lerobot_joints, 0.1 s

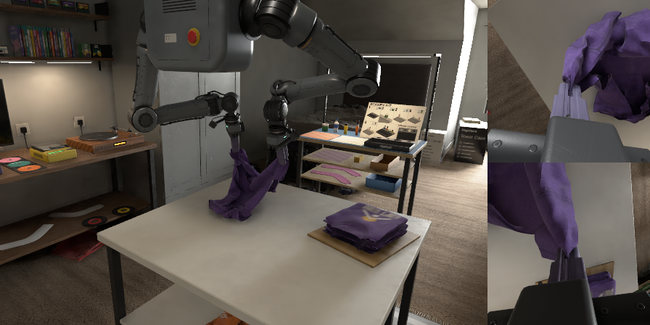R joints 56 35 -103 126 -83 -59 101, 278 -151 212, 30 -3 -95, 95 -13 30, 4. L joints -16 9 -22 121 -35 -94 18, 313 109 209, 19 1 -98, -65 -75 -13, 4. Torso joints 656. Base. Camera -819 -774 577, 77 57 -29, 60 -80 1
{"right_j1.pos": 56.3, "right_j2.pos": 35.3, "right_j3.pos": -103.3, "right_j4.pos": 126.2, "right_j5.pos": -82.9, "right_j6.pos": -58.7, "right_j7.pos": 101.0, "right_grip.pos": 4, "left_j1.pos": -15.5, "left_j2.pos": 9.1, "left_j3.pos": -22.1, "left_j4.pos": 121.0, "left_j5.pos": -35.3, "left_j6.pos": -94.5, "left_j7.pos": 17.9, "left_grip.pos": 4, "t1.pos": 655.9, "forward.pos": 0.0, "left.pos": 0.0, "turn_left.pos": 0.0}

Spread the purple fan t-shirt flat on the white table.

{"right_j1.pos": 59.7, "right_j2.pos": 35.6, "right_j3.pos": -105.7, "right_j4.pos": 128.2, "right_j5.pos": -82.8, "right_j6.pos": -58.7, "right_j7.pos": 101.1, "right_grip.pos": 0, "left_j1.pos": -16.0, "left_j2.pos": 10.7, "left_j3.pos": -21.8, "left_j4.pos": 123.7, "left_j5.pos": -39.5, "left_j6.pos": -94.2, "left_j7.pos": 11.3, "left_grip.pos": 0, "t1.pos": 655.9, "forward.pos": -0.2, "left.pos": 0.0, "turn_left.pos": 0.0}
